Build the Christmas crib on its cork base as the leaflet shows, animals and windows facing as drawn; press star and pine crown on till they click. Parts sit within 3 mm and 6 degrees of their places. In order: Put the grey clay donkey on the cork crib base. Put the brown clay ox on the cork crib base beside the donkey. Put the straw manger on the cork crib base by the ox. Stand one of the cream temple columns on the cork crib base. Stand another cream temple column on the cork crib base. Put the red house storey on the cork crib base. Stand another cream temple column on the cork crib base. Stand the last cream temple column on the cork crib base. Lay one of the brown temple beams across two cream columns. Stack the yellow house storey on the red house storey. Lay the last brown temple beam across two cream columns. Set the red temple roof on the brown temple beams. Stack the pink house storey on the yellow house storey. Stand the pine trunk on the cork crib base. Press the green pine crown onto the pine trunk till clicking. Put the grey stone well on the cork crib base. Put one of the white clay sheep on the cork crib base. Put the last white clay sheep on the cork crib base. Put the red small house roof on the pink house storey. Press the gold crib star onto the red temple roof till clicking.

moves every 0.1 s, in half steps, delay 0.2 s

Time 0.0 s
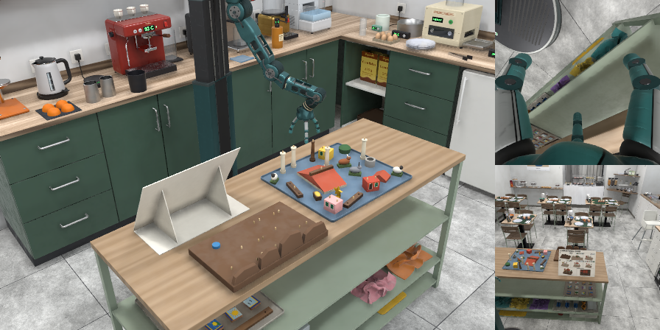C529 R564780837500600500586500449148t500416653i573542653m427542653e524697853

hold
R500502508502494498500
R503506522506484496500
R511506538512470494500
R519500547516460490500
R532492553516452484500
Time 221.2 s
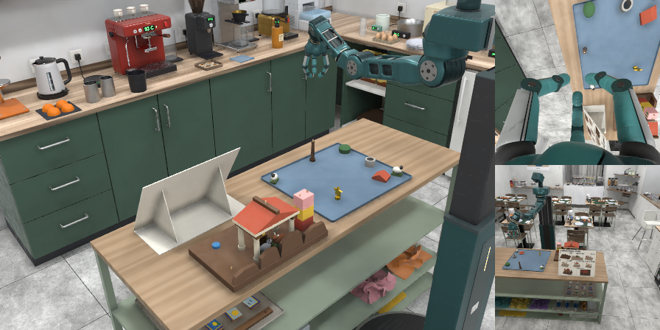C529 R564668752500599512498512401029t500477652i520511652m480512652e596636674

R500552500e500548498
R500546500e500546500
R500544500e500546500
R500544500e500546500
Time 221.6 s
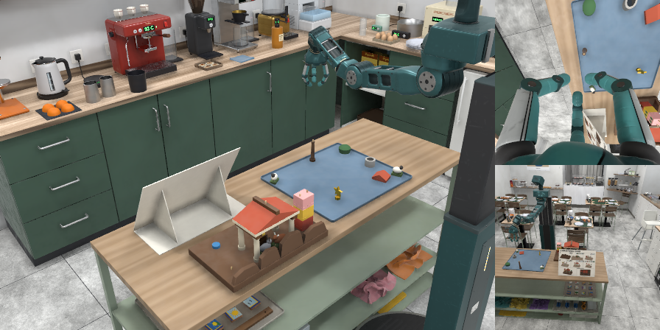C529 R564678752500599512498512401029t500477652i520511652m480512652e596645674

R500546500e500546500
R500548500e500546500
R500544500e500544500
R500542500e500544500
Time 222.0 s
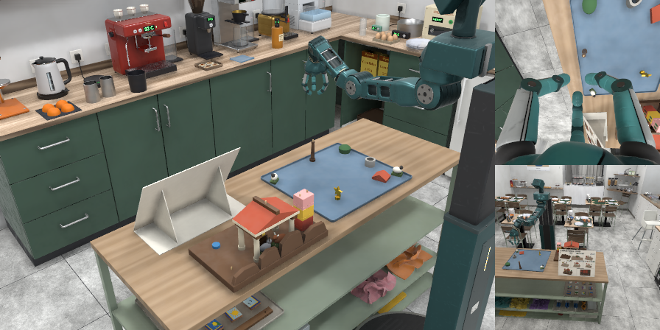C529 R564688752500599512498512401029t500477652i520511652m480512652e596655674

R500544500e500546500
R500548500e500548500
R500548500e500548500
R500546500e500548500
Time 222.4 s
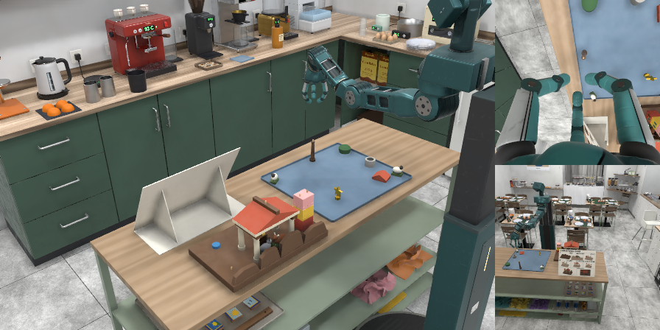C529 R564697752500599512498512401029t500477652i520511652m480512652e596665674

R500546500e500548500
R500546500e500548500
R500546500e500548500
R500548500e500548500
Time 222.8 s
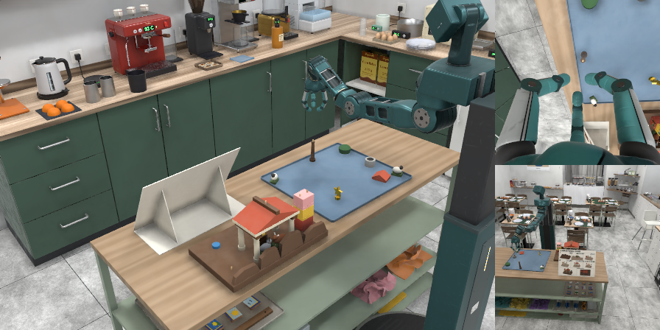C529 R564707752500599512498512401029t500477652i520511652m480512652e596675674

R500550500e500548498
R500544498e500544500
R500538498e500540500
R500536500e500538500
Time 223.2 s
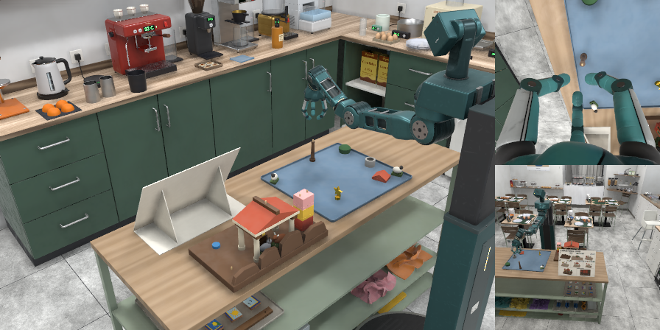C529 R564718752500599512498512401029t500477652i520511652m480512652e596685674

R500542500e500542500
R500544500e500544500
R500544500e500544500
R500542500e500542500
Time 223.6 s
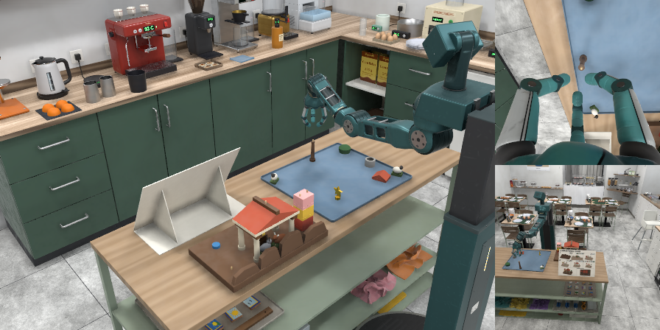C529 R564726752500599512499512401029t500477652i520511652m480512652e596693674

R500538500e500540500
R500530500e498536502
R500520500e500526500
R500512500
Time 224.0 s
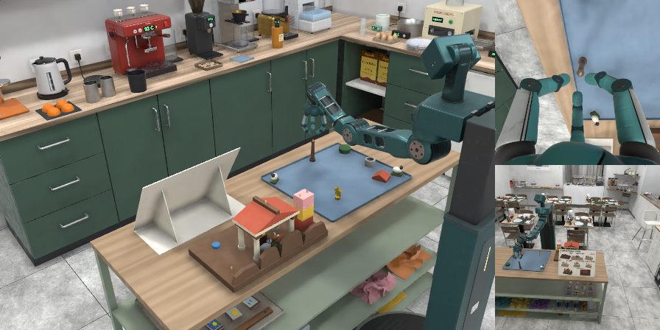C529 R564735752500599512498512401029t500477652i520511652m480512652e596702674

hold
hold
hold
hold
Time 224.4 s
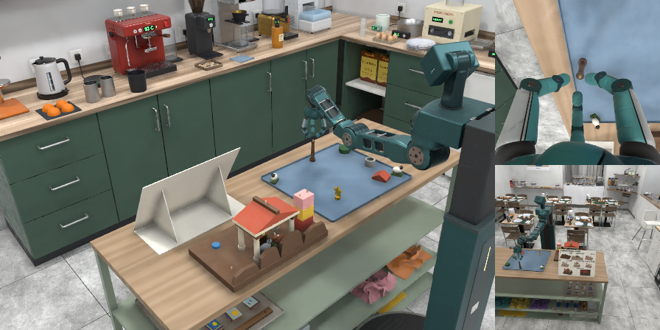C529 R564738752500599512499512401029t500477652i520511652m480512652e596705674

R500514498t500499500i499500500m501500500
R500526498t500503499i495497498m505497498
R500542498t500501500i499499500m502499500
R500552500i497499499m503499499
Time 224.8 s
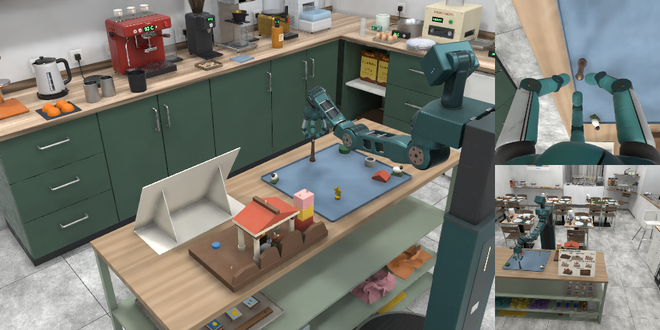C529 R564739751500599512498512401029t500477652i519511652m480511652e596706674

R500552500t500504499i495497498m505497498
R500544500t500499500i499500500m501500500
R500532500t500503499i496498499m504498499
R500524500t500498501i504502502m497502502
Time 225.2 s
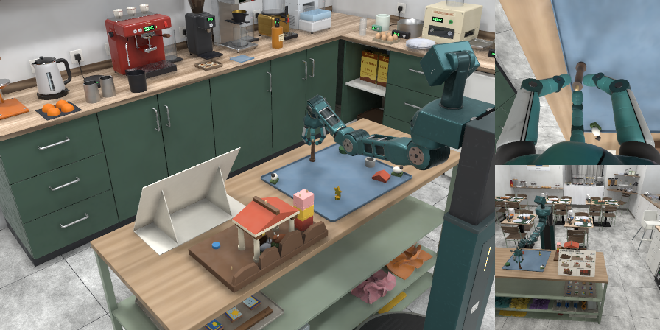C529 R564749751500599512499512401020t500480651i515509651m485509651e597711673

R500518500
R500516500
hold
hold
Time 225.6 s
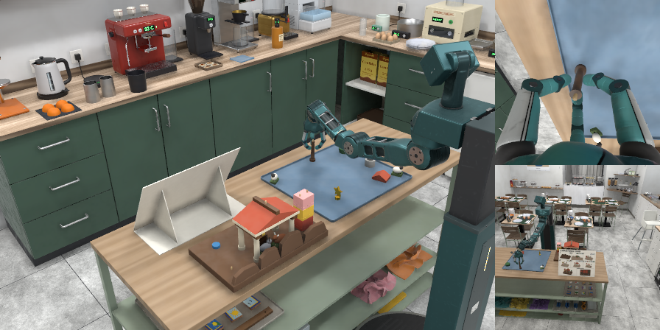C529 R564754751500599512499512401024t500479652i517510652m483510652e597714672

hold
Rt500504500i496498500m504498500
hold
Rt500504500i495497500m504497500
Rt500504500i495497500m505497500
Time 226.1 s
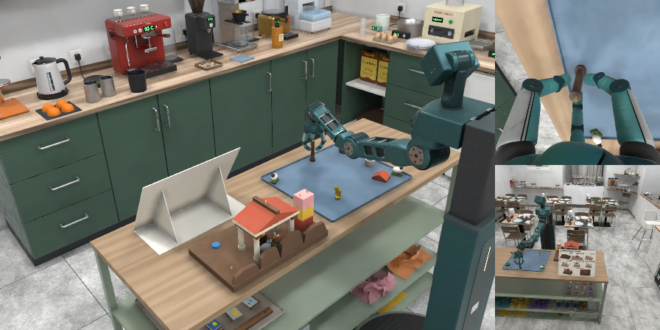C529 R564755751500599512498512401022t500481652i517510653m484509653e597714672

Rt500504500i495497500
Rt500504501i495497500m505497500
Rt500501500i497499499m503498499
Rt500504498i493496496m507496496
